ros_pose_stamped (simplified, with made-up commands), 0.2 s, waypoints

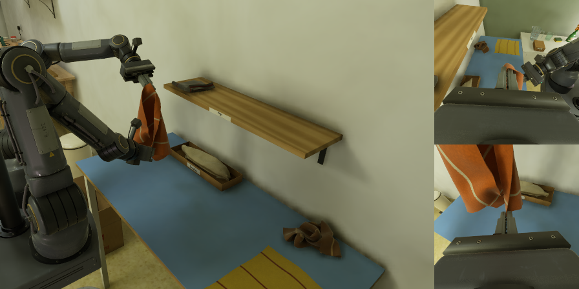R 411 -44 207, 75 40 -53, 47 -88 0, 2. L 465 22 412, 1 -88 -47, -100 -1 0, 2. Base. Camera -74 -911 784, 60 64 -48, 75 -66 6
right_pose: {position: {x: 0.4107, y: -0.0445, z: 0.2067}, orientation: {x: -0.848, y: -0.212, z: -0.471, w: 0.117}}
right_gripper: {position: 0.0019}
left_pose: {position: {x: 0.4650, y: 0.0222, z: 0.4117}, orientation: {x: 0.606, y: -0.604, z: 0.368, w: 0.363}}
left_gripper: {position: 0.0019}
base: {forward: 0.0000, left: 0.0000, turn_left: 0.000}

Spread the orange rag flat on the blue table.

right_pose: {position: {x: 0.4110, y: -0.0533, z: 0.2094}, orientation: {x: -0.849, y: -0.239, z: -0.453, w: 0.129}}
right_gripper: {position: 0.0001}
left_pose: {position: {x: 0.4631, y: 0.0248, z: 0.4052}, orientation: {x: 0.607, y: -0.606, z: 0.366, w: 0.361}}
left_gripper: {position: 0.0000}
